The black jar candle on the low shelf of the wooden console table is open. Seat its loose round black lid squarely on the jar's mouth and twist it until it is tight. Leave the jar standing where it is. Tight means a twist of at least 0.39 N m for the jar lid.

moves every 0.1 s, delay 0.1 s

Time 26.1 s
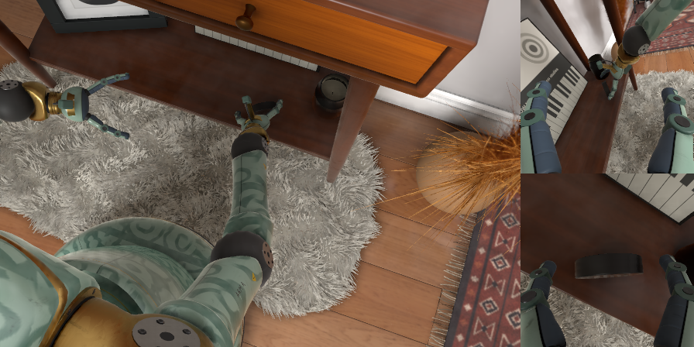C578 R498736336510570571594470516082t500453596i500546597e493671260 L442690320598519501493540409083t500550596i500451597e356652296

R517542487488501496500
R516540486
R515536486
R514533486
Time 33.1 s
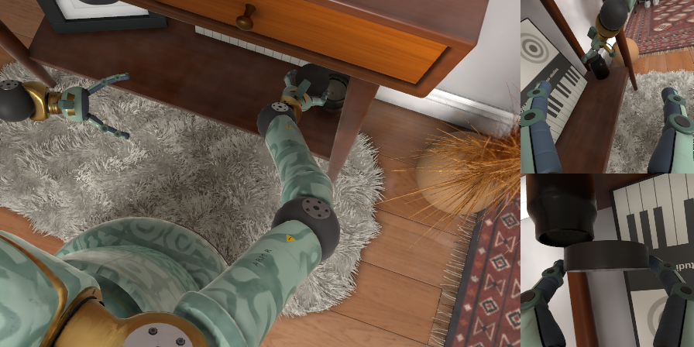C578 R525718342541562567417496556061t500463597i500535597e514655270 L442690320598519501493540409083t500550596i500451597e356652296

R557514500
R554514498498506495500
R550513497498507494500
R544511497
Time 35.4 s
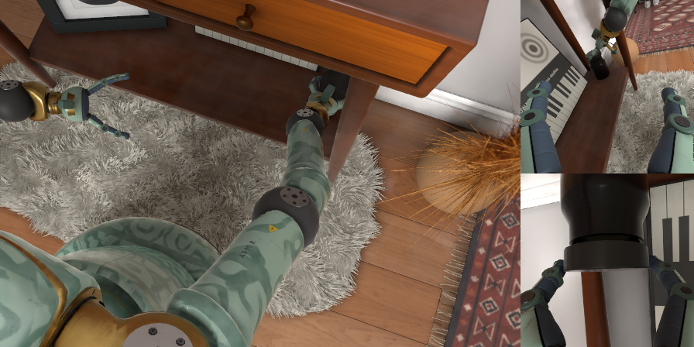C578 R536723341541561568414501552061t500463597i500535597e508657274 L442690320598519501493540409083t500550596i500451597e356652296

hold
hold
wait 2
R539513498
hold
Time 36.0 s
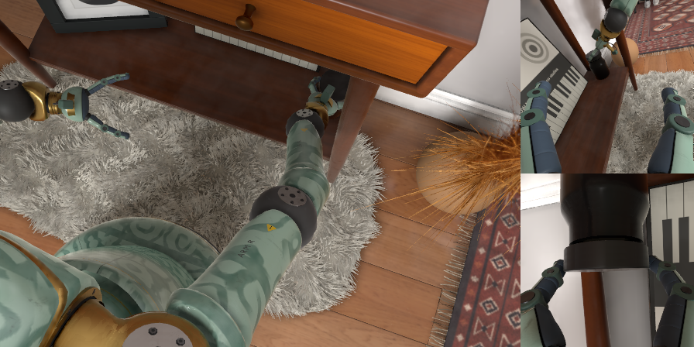C578 R536723341541561568414501552061t500463597i500535597e507657274 L442690320598519501493540409083t500550596i500451597e356652296

R538513498
hold
hold
R537513498496505494500
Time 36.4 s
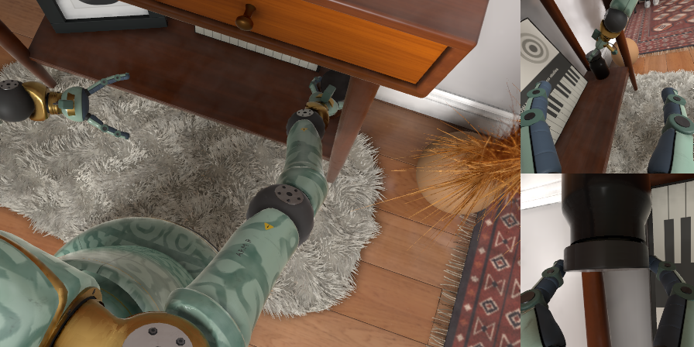C578 R536723341542561567414501552061t500463597i500535597e506657274 L442690320598519501493540409083t500550596i500451597e356652296

hold
R538514498496505494500
R538514499497506494500
hold
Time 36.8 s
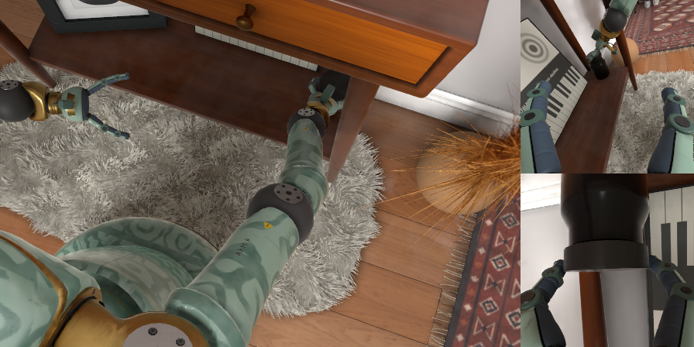C578 R535724341540563567413502550061t500463597i500535597e506657275 L442690320598519501493540409083t500550596i500451597e356652296

hold
R541512498497507494500
R542511499496507495500
hold
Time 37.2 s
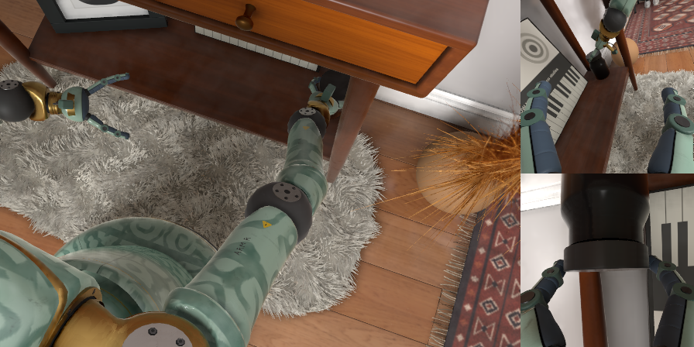C578 R536724341540563567413502550061t500463597i500535597e506657275 L442690320598519501493540409083t500550596i500451597e356652296

hold
hold
R540513498
R539515499
hold
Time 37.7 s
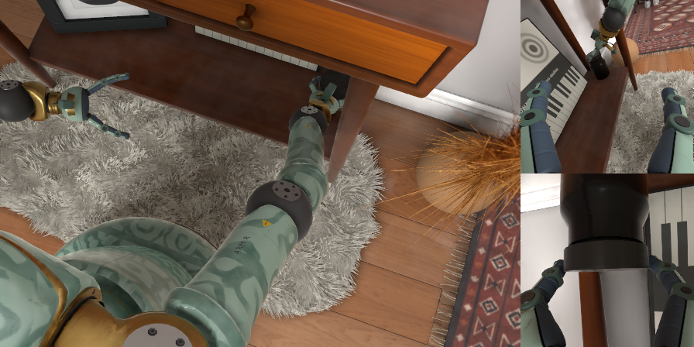C578 R536724342539564566413502550061t500463597i500535597e506657276 L442690320598519501493540409083t500550596i500451597e356652296

hold
hold
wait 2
R536514500
hold
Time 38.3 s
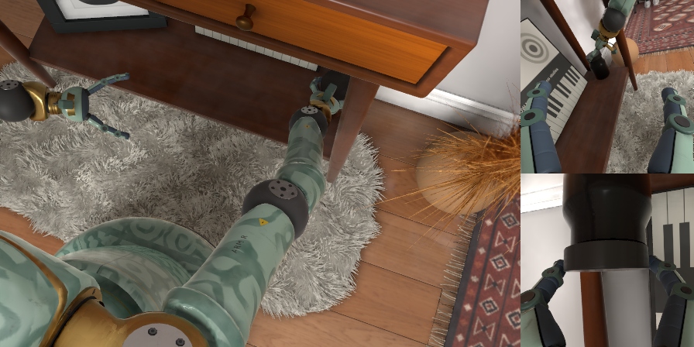C578 R536724341540564566414502550061t500463597i500535597e505657276 L442690320598519501493540409083t500550596i500451597e356652296

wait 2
Rt500510500i500485499
Rt500499500i500500501
Rt500498500i500502500
Rt500496500i500504500
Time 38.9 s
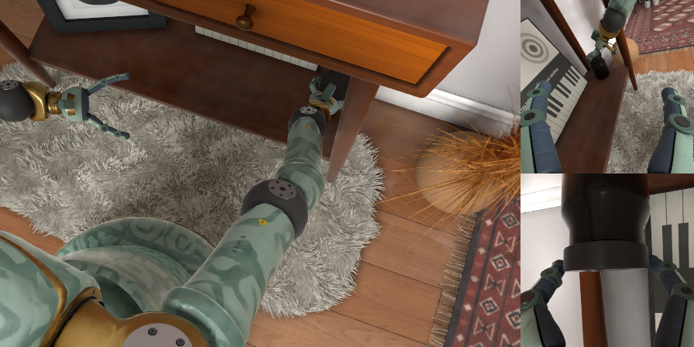C578 R536724341540564566414502550062t500462597i500535597e504657276 L442690320598519501493540409083t500550596i500451597e356652296

Rt500496500i500504500
hold
Rt500499500
Rt500501500i500501500
hold
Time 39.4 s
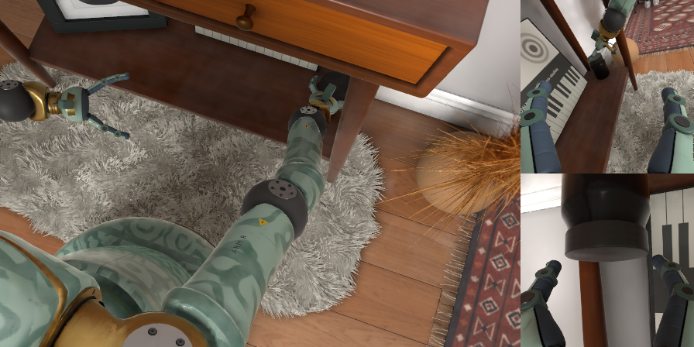C578 R536724341540564566414502550071t500458597i500540597e504657276 L442690320598519501493540409083t500550596i500451597e356652296

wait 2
R540511496497506495500t500512500i500489500
R539508493496505496500
R537507492496504496500i500490499
R535508491495504496500t500505499i500490499
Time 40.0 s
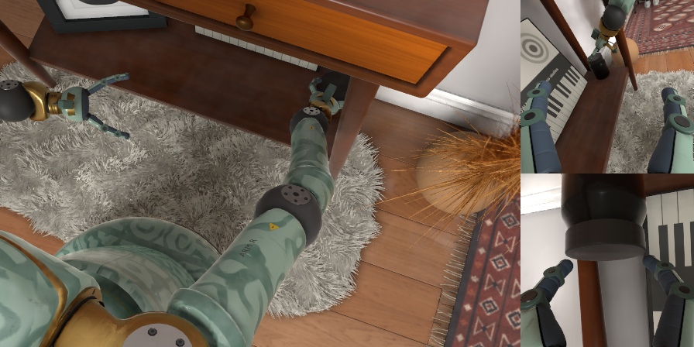C578 R535723341536566566412500548052t500468597i500532597e509656274 L442690320598519501493540409083t500550596i500451597e356652296

R534509492495504496500t500503500i500489500
R533509493495504496500t500504500i500495500
R532509494496504495500t500506500i500495500
R531509496497504495500t500507500i500497500
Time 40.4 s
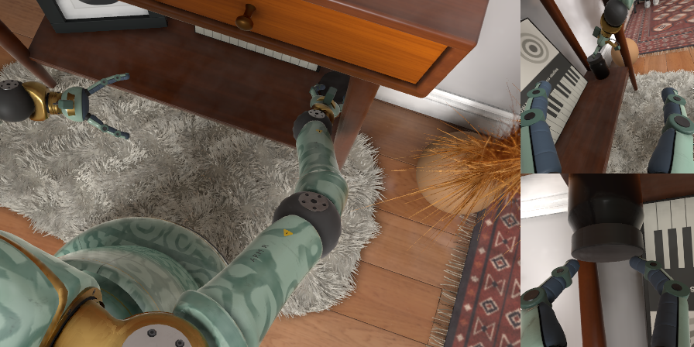C578 R535723338533569565411500545039t500473597i500523597e514654272 L442690320598519501493540409083t500550596i500451597e356652296

R532509497i500497500
Rt500504499i500494499
Rt500514496i500479493
Rt500501500i500500501
